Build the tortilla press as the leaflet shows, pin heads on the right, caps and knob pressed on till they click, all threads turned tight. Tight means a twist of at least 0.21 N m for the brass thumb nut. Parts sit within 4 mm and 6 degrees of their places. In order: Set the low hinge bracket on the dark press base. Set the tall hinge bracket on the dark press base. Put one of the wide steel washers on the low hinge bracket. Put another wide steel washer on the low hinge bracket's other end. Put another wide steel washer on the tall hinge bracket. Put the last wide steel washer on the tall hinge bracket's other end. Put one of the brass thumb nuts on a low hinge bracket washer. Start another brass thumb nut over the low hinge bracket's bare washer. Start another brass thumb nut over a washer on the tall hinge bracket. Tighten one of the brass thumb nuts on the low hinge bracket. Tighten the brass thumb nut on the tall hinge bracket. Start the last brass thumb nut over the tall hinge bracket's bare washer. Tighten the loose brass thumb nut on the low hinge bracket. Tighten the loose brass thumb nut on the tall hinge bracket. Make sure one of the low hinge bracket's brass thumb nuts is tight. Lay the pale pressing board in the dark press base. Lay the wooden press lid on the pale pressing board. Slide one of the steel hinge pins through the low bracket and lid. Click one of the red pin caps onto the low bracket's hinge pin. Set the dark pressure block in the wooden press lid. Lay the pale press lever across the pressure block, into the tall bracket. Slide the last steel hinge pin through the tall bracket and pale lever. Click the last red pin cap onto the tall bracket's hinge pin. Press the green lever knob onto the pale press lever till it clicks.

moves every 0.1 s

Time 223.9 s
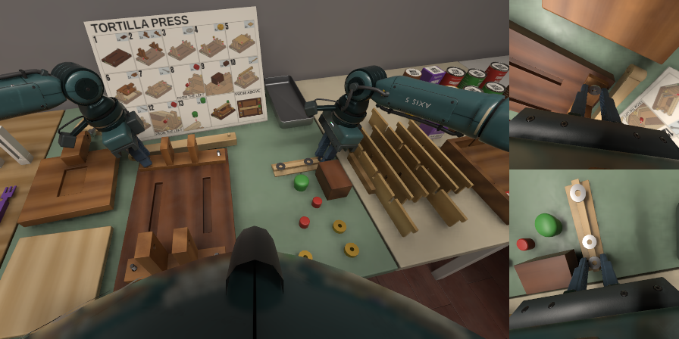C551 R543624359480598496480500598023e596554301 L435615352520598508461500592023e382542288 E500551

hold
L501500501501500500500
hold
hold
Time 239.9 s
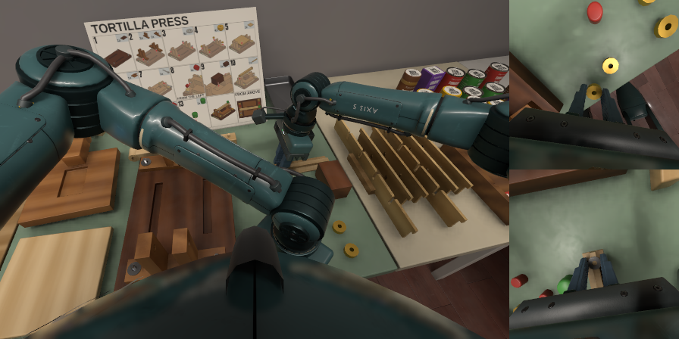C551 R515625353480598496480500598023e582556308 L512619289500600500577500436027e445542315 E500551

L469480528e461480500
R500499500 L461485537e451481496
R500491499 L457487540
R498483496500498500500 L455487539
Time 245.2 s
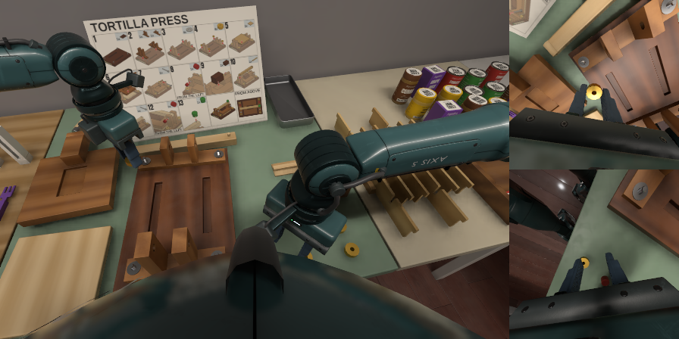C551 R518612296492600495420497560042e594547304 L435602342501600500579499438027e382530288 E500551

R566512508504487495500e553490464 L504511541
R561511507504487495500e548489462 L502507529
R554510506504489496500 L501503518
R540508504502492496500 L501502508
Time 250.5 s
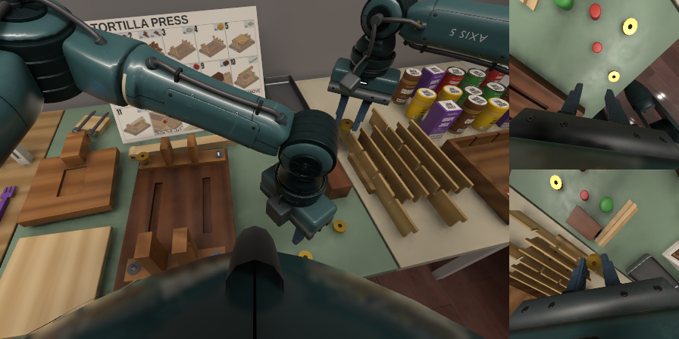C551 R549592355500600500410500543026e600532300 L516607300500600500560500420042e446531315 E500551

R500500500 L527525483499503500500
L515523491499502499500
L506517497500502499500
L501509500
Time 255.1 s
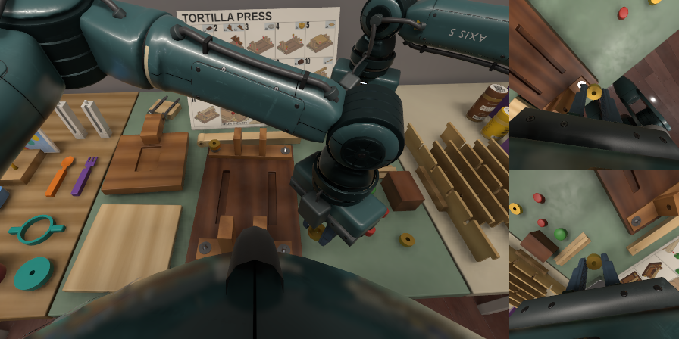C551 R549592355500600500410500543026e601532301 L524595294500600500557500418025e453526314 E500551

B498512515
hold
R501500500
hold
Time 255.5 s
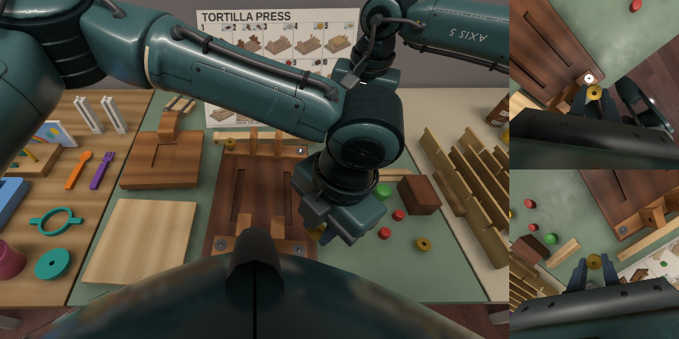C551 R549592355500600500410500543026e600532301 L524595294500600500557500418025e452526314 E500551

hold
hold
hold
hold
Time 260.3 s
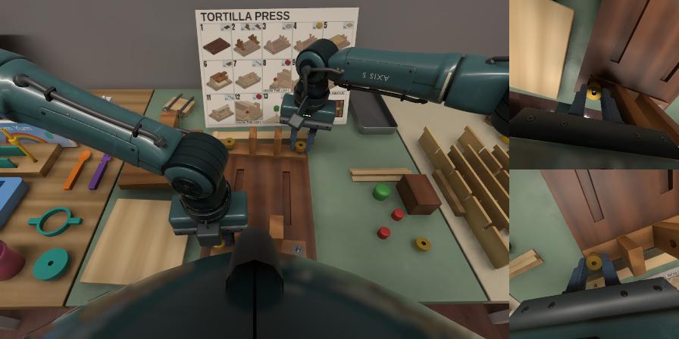C551 R528613359500600500406500533026e582543310 L482612298501600499600499495025e413529310 E500551

R500500500500556500500 L500501500500554499500
R501500500500556500500 L500501500501555500500
R501500500500556499500 L500501500501554499500e503495500
R501500500500556499500 L500501500500554499500
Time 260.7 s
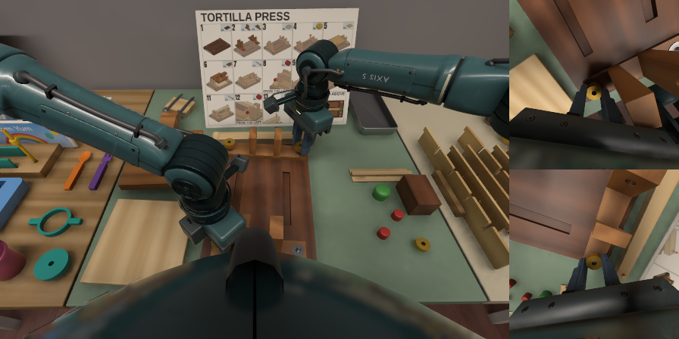C551 R528614359500600500454500589026e582544310 L482612298501600499571498430025e414527310 E500551

R501500500500556500500 L500501500500555500500
R501500500500556500500 L500501500500554500500
R501500500500556499500 L500501500500554500500e503495500
R501500500500556499500 L500501500500554500500
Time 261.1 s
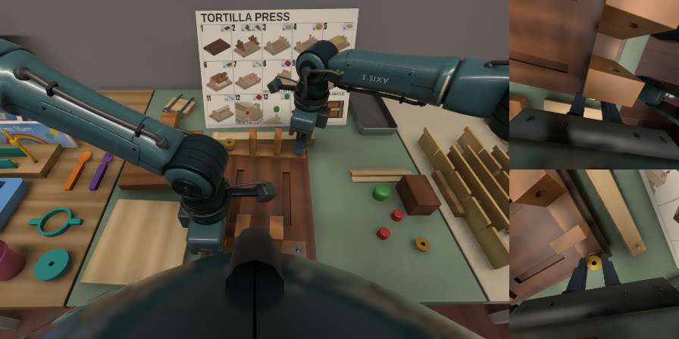C551 R528614359500600500547500588026e582544310 L483612298501600499485499401025e415525310 E500551

R501500500500556500500e501498500 L500501500500554500500
R501500500500556500500 L500501500500554499500e503495500
R501501500500556499500 L500501500500554499500
R500501500500556499500 L500501500501554500500
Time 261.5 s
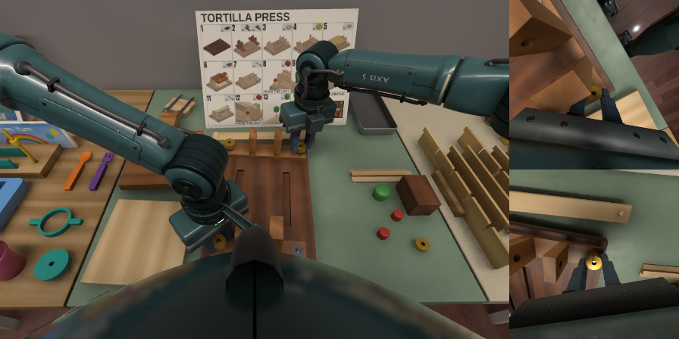C551 R528614359500600500598500522026e582544310 L482613298501600498417500444025e416523310 E500551

R500501500500556499500 L500501500501554500500
R501500500500556499500 L500501500500554499500e502496499
R500500500500556500500 L500501500500554499500
R500500500500556500500 L500501500500555499500
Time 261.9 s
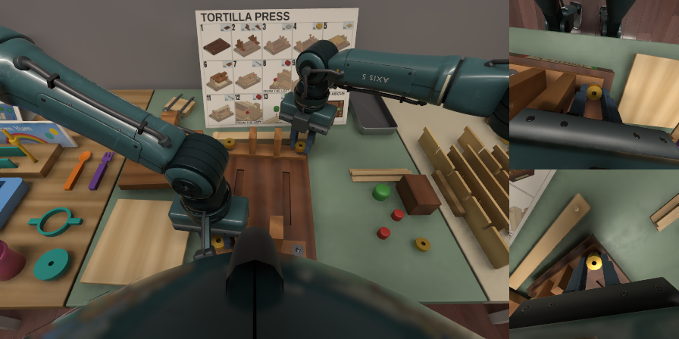C551 R528614359500600500580500440026e582544310 L482612298501600499403501523025e417521310 E500551

R500500500500556499500 L500501500500554499500e504497499
R500500500500556499500 L500501500500554499500
R500501500500556500500 L500501500500554499500
R500501500500556500500 L500501500500554499500e502498500
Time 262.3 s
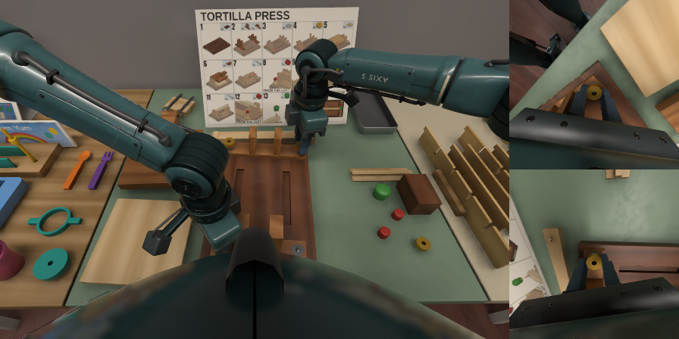C551 R528613359501600500507500400026e582544310 L482612298501600499452502588025e418519310 E500551

R500501500500552500500 L501501500500550499500
R500500500500532500500 L501501500500531499500
R500500500500511500500 L500501500500511499500
hold
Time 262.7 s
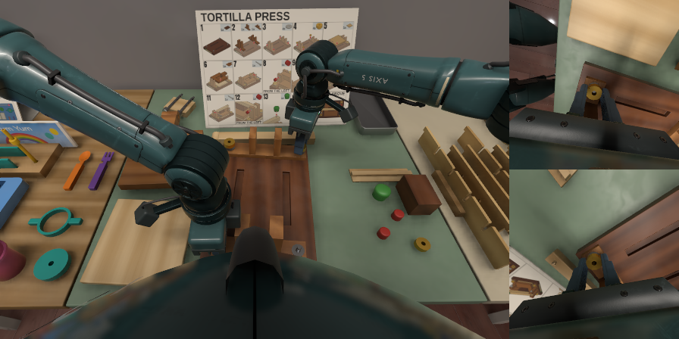C551 R528614359500600500458500409026e582545310 L482613298501600499499501600025e419519310 E500551

L500501500500500500500
hold
R500501500500496500510 L500502500500495500510
R500501500500475500506 L500501500500474500507
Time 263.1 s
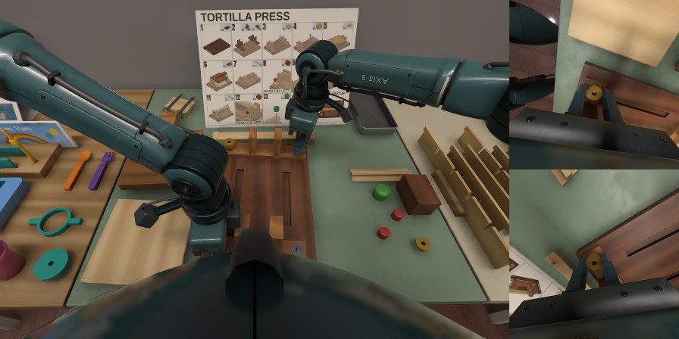C551 R528614359500600500465500406031e582545310 L482613298501600499491501600033e419519310 E500551

R500500500500453500500 L501501500500453500500e498502501
R500500500500444500500 L501500500500444500500
R500500500500442500500 L500500500500442500500e499502500
R500500500500441500500 L500500501500441500500
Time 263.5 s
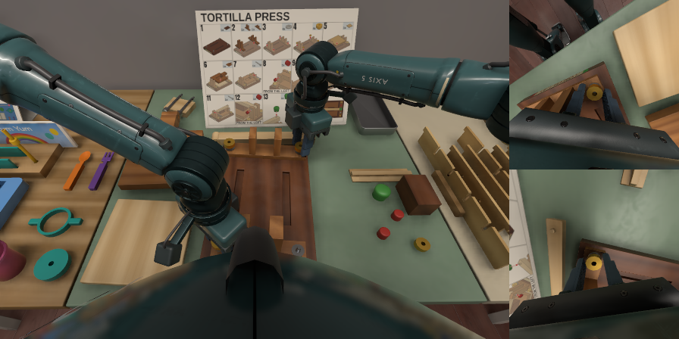C551 R528614359501600500548499412032e582545310 L483613298502600499419502559032e418520310 E500551

R500499501500441501500 L500499500500441500500
R500500500500442500500 L500499500500442500500e498503500
R500501500500442500500 L500500500499442500500
R500500500500442500500 L500500500499441500500e499503500
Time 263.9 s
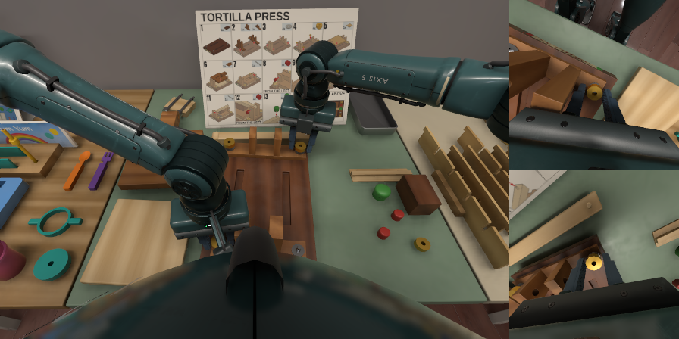C551 R528614359500600500599500483032e582545310 L483613298502600499404501473032e417522310 E500551

R500500500500442500500 L500500500500441501500
R500500500500441500500 L500500500500442501500
R500500500500441500500 L500500500500442500500e497504500
R500500500500442500500 L500500500500442500500
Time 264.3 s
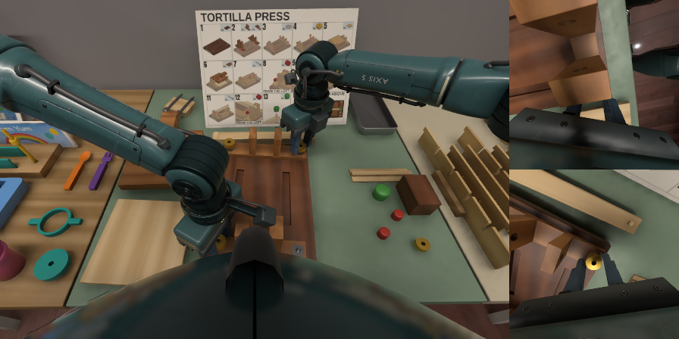C551 R528614359501600500575500567032e582545310 L483613298501600499461500408032e416524310 E500551

R500500500499442500500 L500500500500442500500e497504500
R500500500499442500500 L499500500500442500500
R500500500500442501500 L499500500499442500500e497504499
R500500500500442501500e501496500 L500500500499441500500
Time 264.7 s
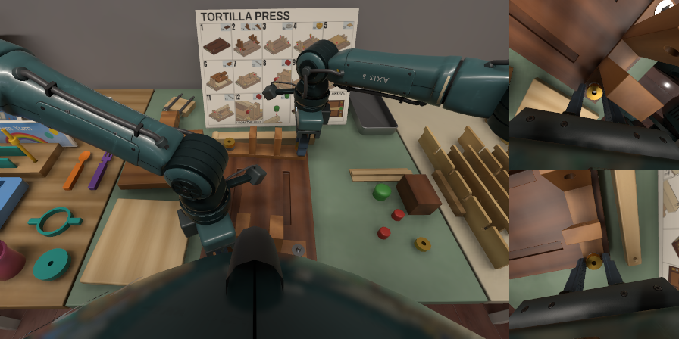C551 R528613359500600500495500600032e582544310 L482612298501600499547498412032e415525310 E500551

R500500500500442500500 L501500500500441500500
R500500500500441500500 L500500500500442500500
R500500500500441500500 L500500500500442500500
R500500500500442500500 L500500500500442500500e498504500
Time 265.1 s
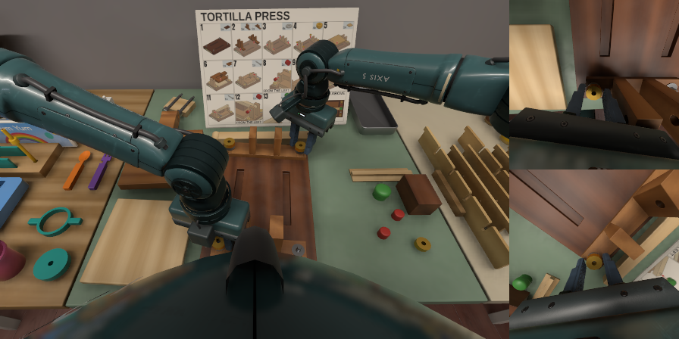C551 R528614359500600500426500567032e582543310 L483612298502600499596498471032e414529310 E500551

R500500500500442500500 L500500500499442500500
R500500500500442500500 L500500500499442500500
R500500500500450500468 L500500500500450500468e499503500
R500500500500491500500 L500500500500491500500
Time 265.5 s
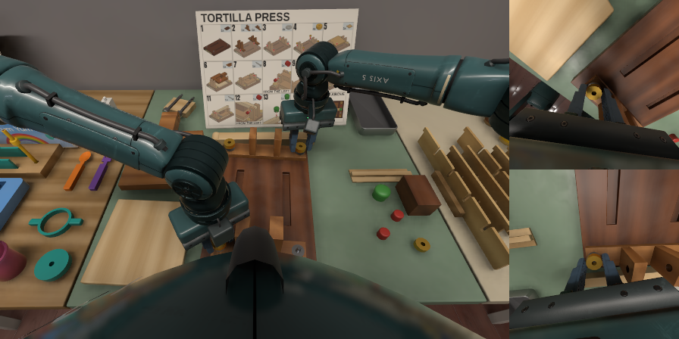C551 R528614359500600500401500488028e582544310 L482613298502600499585499553028e413531310 E500551

R500500500500535500500 L500500500500535500500
R500501500500555500500 L500500500500555500500
R500501500500559500500 L500501500501559500500e504494500
R500501500500559500500e499500501 L500501500501559500500
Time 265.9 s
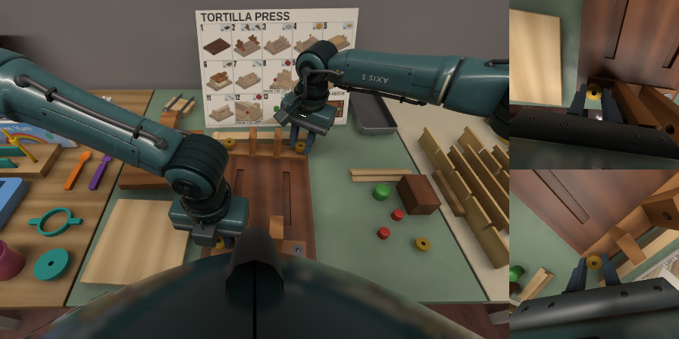C551 R528613359500600500423500564027e582543310 L483612298501600499597498475027e414528310 E500551

R500501500500558500500 L500500500500558500500
R500501500500558500500 L500501500500558500500
R501501500500558500500 L500501500500559500500e503494500
R501501500500558500500 L500501500500559500500
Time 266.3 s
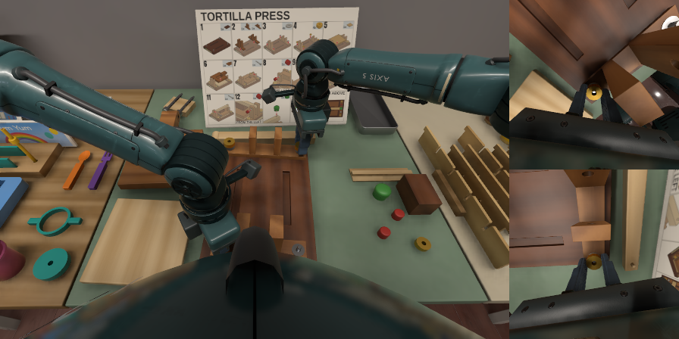C551 R528613359500600500502500600027e582543310 L483612298501600499540498409027e415525310 E500551

R500501500500559500500 L500501500500558500500
R500501500500559500500 L500501500500558500500e503494501
R500501500500558500500 L500501500500558500500
R500501500500558500500 L500501500500559500500
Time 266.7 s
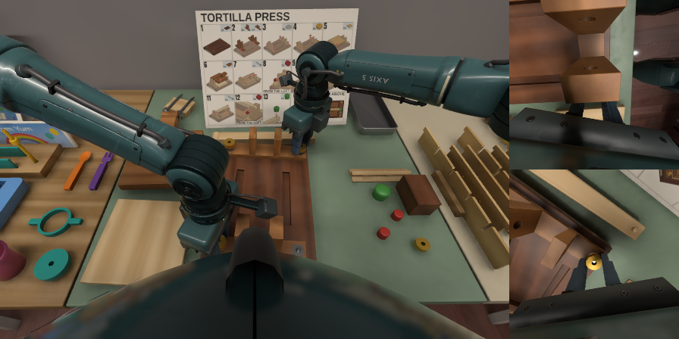C551 R528614359500600500579500561027e582544310 L483613298501600499454499411027e416524310 E500551

R500501500500558500500 L500501500500559499500e502495499
R500501500500558500500 L500501500500558499500
R500501500500559500500e500497500 L500501500501558500500
R500501500500559500500 L500501501501559499500
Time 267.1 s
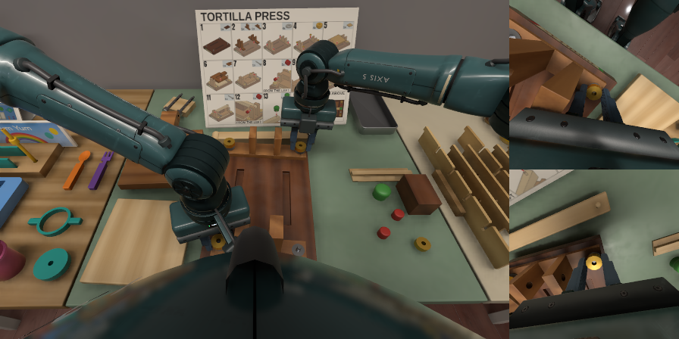C551 R528614359500600500597500476027e582544310 L482613298501600499402501481027e417522310 E500551

R500501500500558500500 L500501501500559499500
R500501500499558500500 L500501501500558500500e503496500
R500501500499558500500 L500500501501558499500
R500501500500558499500 L501500500500558499500
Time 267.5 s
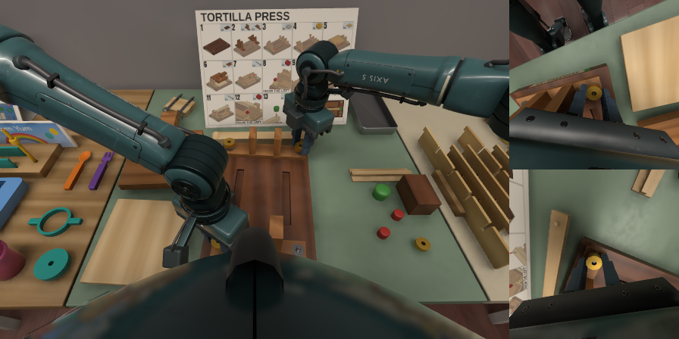C551 R528614359500600500542500409027e582544310 L482613298501600499423502564027e418520310 E500551

R500501500500559499500 L501501500500559500500e502495501
R500501500500559500500 L501501500500559499500
R500501500500554500500 L501501500500554499500
R500501500500533500500 L501500500500533499500
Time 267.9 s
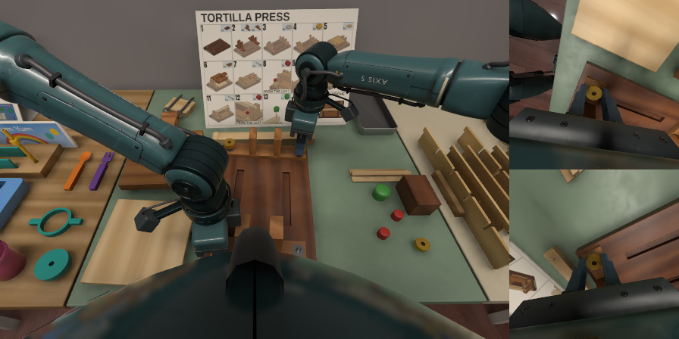C551 R528614359501600500463500407027e582545310 L482613298501600499495501600027e419519310 E500551

R500501500500511500500 L501500500500512500500
hold
R500501500500500500500
hold
R500501500500496500510 L501500500500495499510
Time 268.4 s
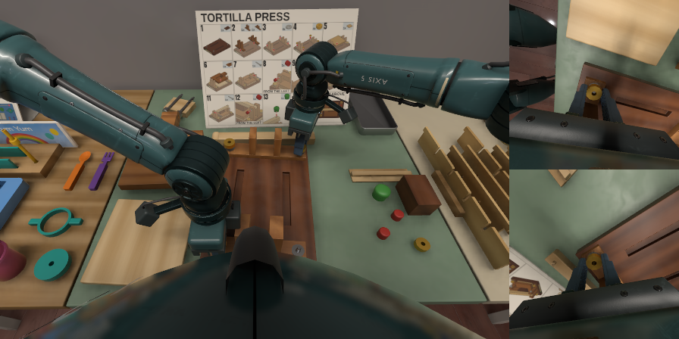C551 R528614359501600500459500409027e582545310 L482613298501600499500501600027e419519310 E500551

R500501500500475500505 L501500500500475500505e500499500
R500500500500453500500 L500500500500453500500
R500499500500443501500 L500500500500443500500
R500499501500441500500 L500500500500442500500e499502500
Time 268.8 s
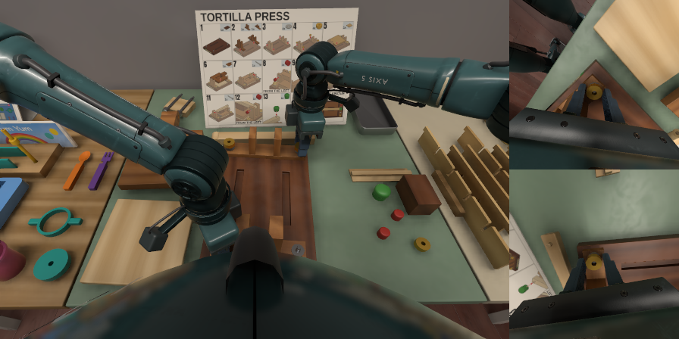C551 R528614359500600500506500400032e582545310 L482613298502600499453502588032e418520310 E500551

R500500500500442500500 L500500501500442500500
R500500500500442500500 L500500500500441500500
R500500500500441500500 L500500500499441500500e499503500
R500500500500442500500 L500500500499442500500
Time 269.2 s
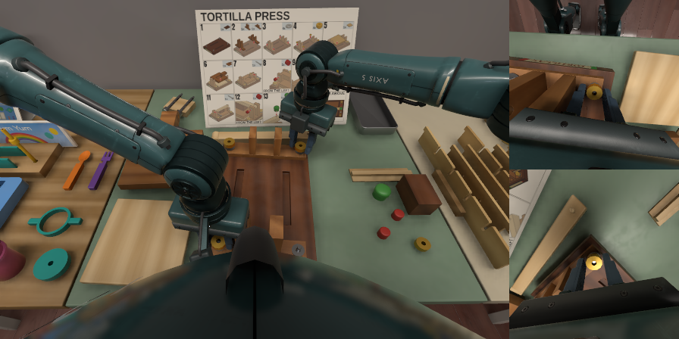C551 R528614359501600500588499452032e582545310 L483613298502600499400502507032e417521310 E500551

R500500500500442500500 L500500500500442501500
R500500500500441500500 L500500499500442501500
R500500500500441500500 L500500500500442500500e498503500
R500500500500442500500e499495501 L500500500500441500500
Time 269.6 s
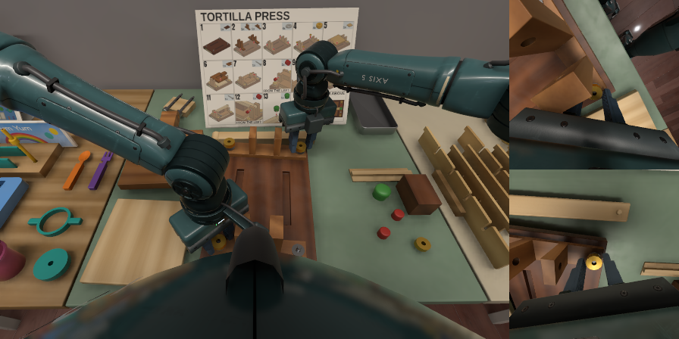C551 R528614359501600500592499539032e582544310 L483612298501600499432500427032e416523310 E500551

R500500500499442500500 L500500500499441500500
R500500500499442501500 L500500500499442500500
R500500500500442501500 L499500500500442500500e497504500
R501500500500442500500 L500500500500442500500
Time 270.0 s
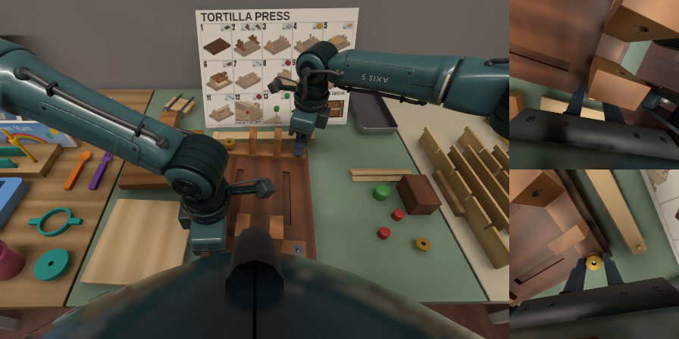C551 R528614359500600499528501596032e582544310 L482613298502600499515499401032e415525310 E500551

R500500500500442500500 L500500500500442500500e498504500
R500501500500441500500 L500500500499441500500
R500500501500441500500 L500500500499441500500e498504499
R500499501500442500500 L500500500500442501500
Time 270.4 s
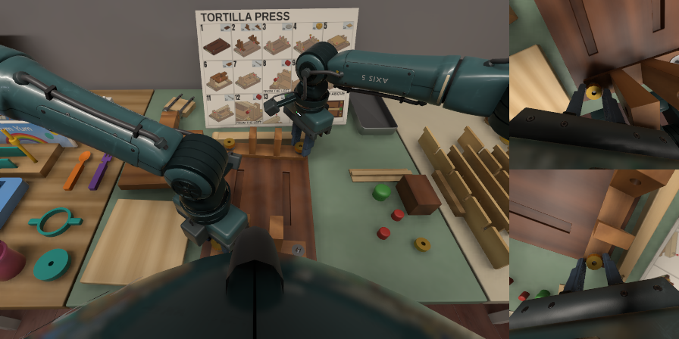C551 R528614359501600500442501581032e582544310 L482612298502600499587498450032e414527310 E500551

R500499500500442501500 L500500500500442501500
R500500500500442501500 L500500500500442500500
R500501500500442500500 L499500500500442500500e497504500
R500500500500450500468 L500500500500450500468
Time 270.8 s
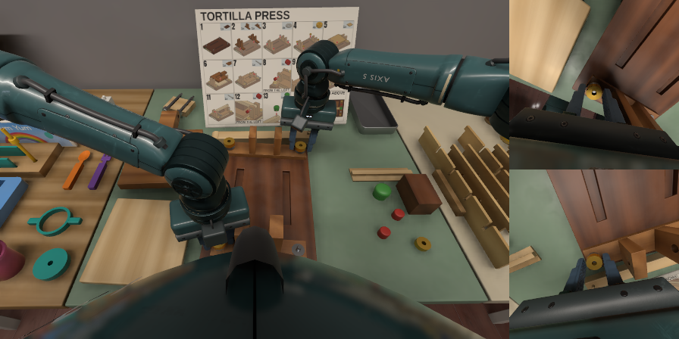C551 R528614359500600500400500506032e582544310 L482613298501600499593499536032e413530310 E500551

R500500500500491500500 L500501500500491500500
R500501500500535499500 L500501500500535499500
R500501500500555499500 L500500500500555500500e503493500
R500501500500559500500 L500500500500559500500
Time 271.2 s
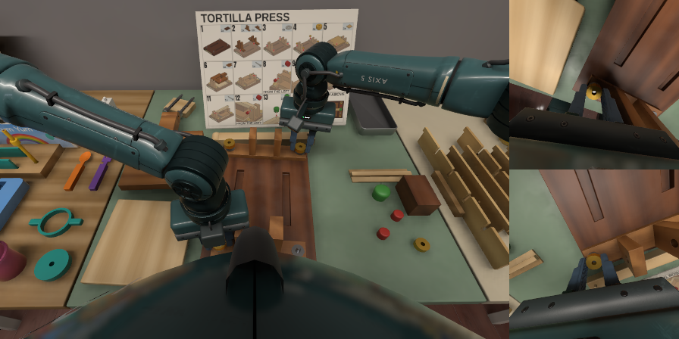C551 R528614359501600500406501535025e582544310 L483613298501600499600499508027e413529310 E500551

R500501500500559500500e499498500 L500500500500559500500e503493500
R500501500500558500500 L500500500500559499500
R500501500500558500500 L500500500500558499500
R500501500500558500500 L500500500500558500500e504493500
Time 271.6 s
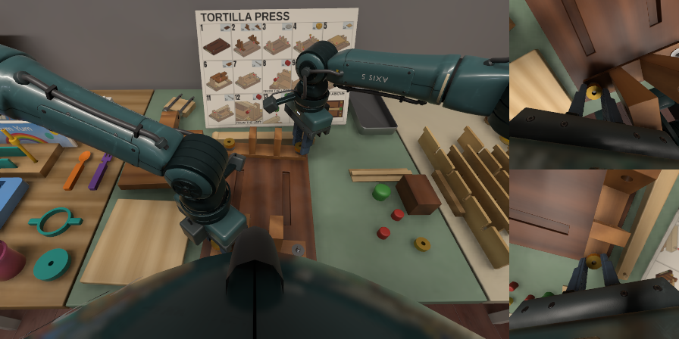C551 R528614359501600499468501595025e582544310 L482613298501600499568498427027e414527310 E500551

R500501500500559500500 L500500500500559500500
R500501500500559500500 L500500500500559500500e503494500
R500501500500558500500 L500500500500558499500
R500501500500558500500 L500500500500558499500e502494500
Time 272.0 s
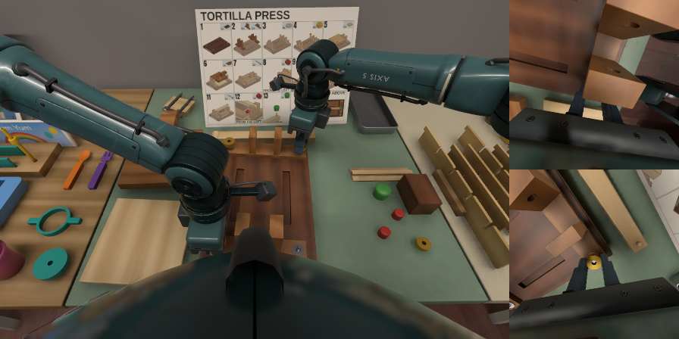C551 R528613359500600499554501584025e582544310 L482612298501600499485499401027e415524310 E500551

R500501501500558499500 L500500500501559500500
R500501501500559499500 L500500500501559500500
R500501501500559499500 L500500500500558500500
R500501501500558499500 L500500500500558499500e503495499
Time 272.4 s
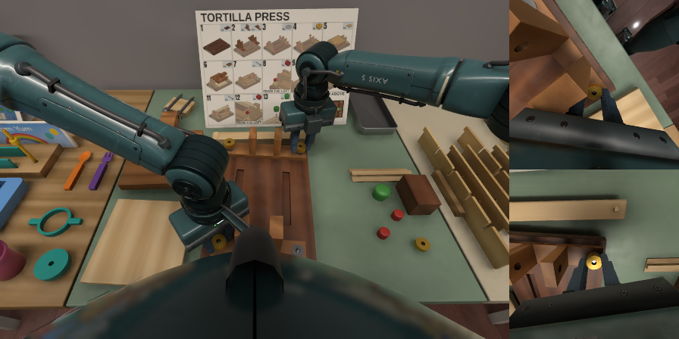C551 R528614359500600499600500510025e582545310 L482613298501600499414500450027e417523310 E500551

R500501501500558499500 L500500500500559499500
R501501501500558499500 L500500500500559500500
R501501501500559499500e501497501 L500500500501558499500e503495500
R501501501500559499500 L500500500500558499500
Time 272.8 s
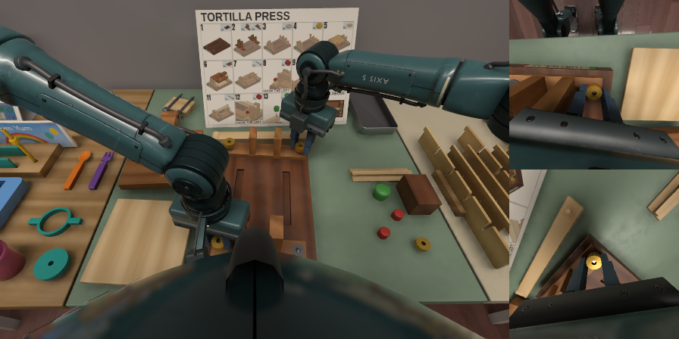C551 R528614359500600499570500428025e582544310 L482613298501600499407502536027e418520310 E500551

R501501501500558499500 L500500500500559500500
R501501501500558499500 L500500500500559500500
R501501500500559499500 L500500500500558500500e503495500
R501501500500555499500 L500500500500554499500
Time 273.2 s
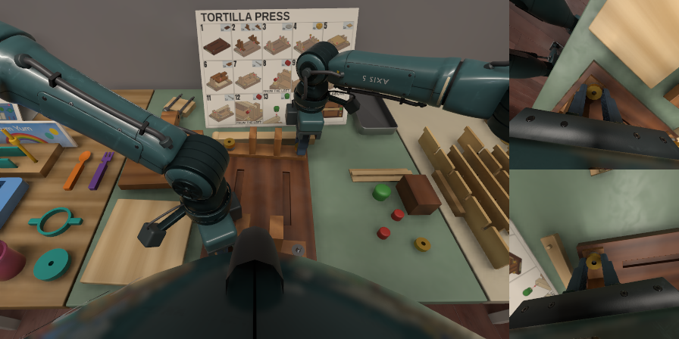C551 R528614359500600500499500400025e582545310 L482613298501600499460502592027e419519310 E500551

R501501500499534499500 L500500500500534499500
hold
hold
R501501500500500500500 L500500500500500500500
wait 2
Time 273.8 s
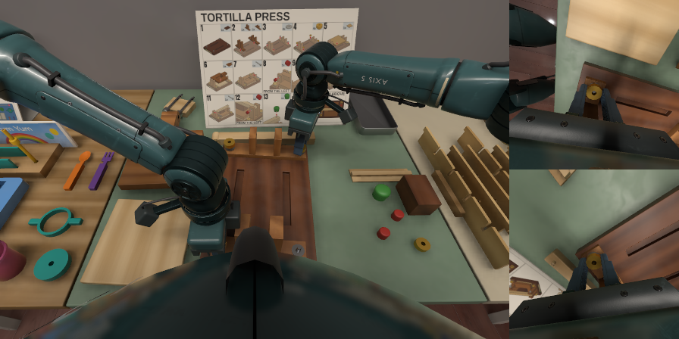C551 R528614359500600500459500409025e582545310 L482613298502600499500501600027e419519310 E500551

R501501500500475500510 L500500500500475501510
R501501500500450500507 L500500500500450501505e500501500
R500500500500442500500 L501500500500442500500
R499499500500442500500 L500500500500442500500
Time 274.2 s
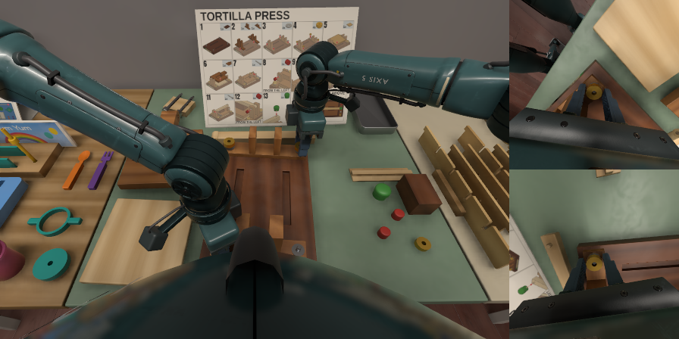C551 R528614359500600500517500401032e582545310 L482612298501600499443502582032e418519310 E500551

R499499500500442500500 L500500500500442500500e497502501
R500500500500441500500 L500500500500442500500
R500501500500441500500 L500500500500442500500e499502500
R500501500500442500500 L500500500499442500500
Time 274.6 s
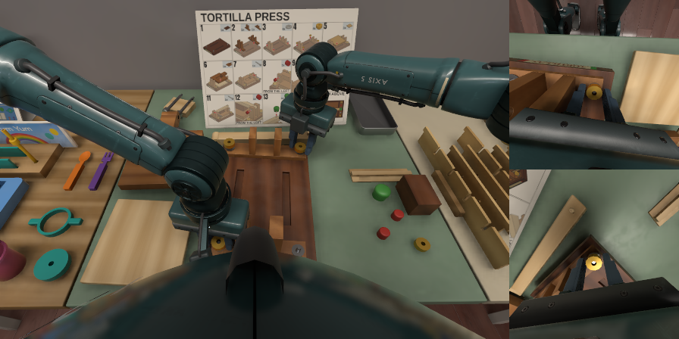C551 R528615359501600500588499452032e582545310 L482613298502600499400502508032e417521310 E500551

R500499500500442501500 L500500500499441500500
R500499500500442501500 L500500500500441500500e499503500
R500500500500442500500 L500500500500442501500
R500500500500441500500 L500500500500442501500
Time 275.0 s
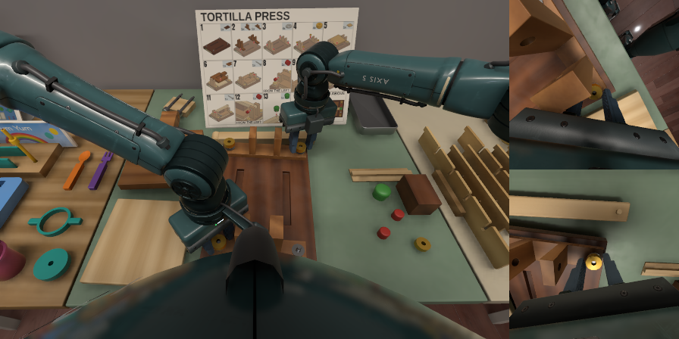C551 R528614359500600500592500538032e582545310 L482613298501600499432500427032e416523310 E500551

R500500500500441500500 L500500500500442500500e499504500
R500500500500442500500 L500500500500442500500
R500500500500442500500e500496500 L500500500499441500500
R500500500500442500500 L500500500499441500500
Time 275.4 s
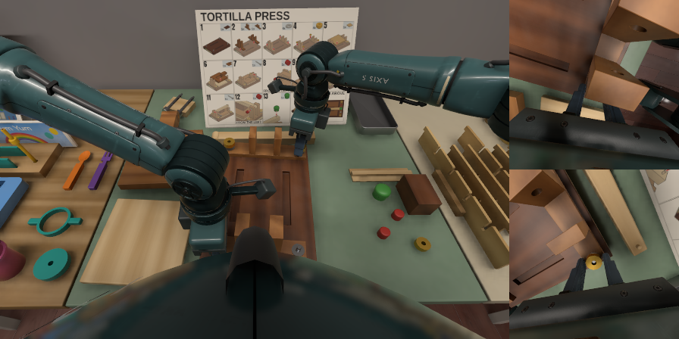C551 R528614359500600500538500592032e582544310 L483613298501600499503499400032e415525310 E500551

R500500500500442500500 L500500500500442500500e498503500
R500500500500442500500 L500500500500442500500
R500500500500441500500 L500500500500442500500
R500500500499441500500 L500500500500442500500e498505500
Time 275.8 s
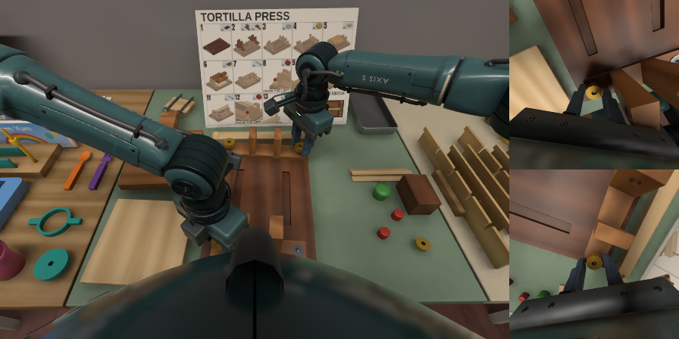C551 R528614359500600500442500582032e582544310 L482613298501600499586498449032e414528310 E500551

R500500500499442500500 L500500500499442500500
R500500500500442500500 L500500500499442500500e498504500
R500500501500442500500 L499500500500441500500
R500500500500450500468 L500500500500450501468
